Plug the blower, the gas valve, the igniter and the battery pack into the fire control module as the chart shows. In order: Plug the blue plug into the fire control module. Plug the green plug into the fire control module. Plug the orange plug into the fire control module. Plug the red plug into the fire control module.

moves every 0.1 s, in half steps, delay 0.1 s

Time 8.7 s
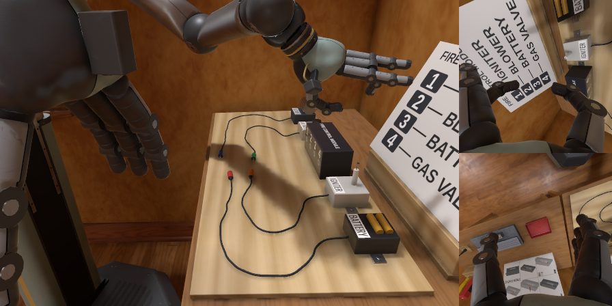C527 R472535297500600500527500596126t500425645i523574647m500574647r477574647e405426297 L558547390576565499452558566049t500534630i523403634m500467632r477403634e484520476

L487486488567600470500
L474510511572596475500
L463538538576592481500i500496496r500496496e527424582
L454558564575586489500e519422582
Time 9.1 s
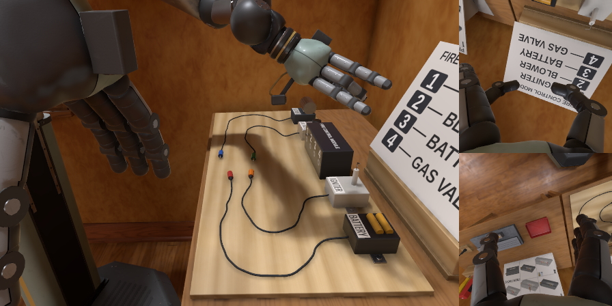C527 R472535297499600500527500596126t500425645i523574647m500574647r477574647e405426297 L555546388579556474517521596049t500534630i523401632m500467632r477401632e490508489

L447572592573580497500i500496497r500496497e510422580
L440578616568574504500e500428580
L434580636566568511500e493434577
L426574646559560519500i500499499r500499499e488438570
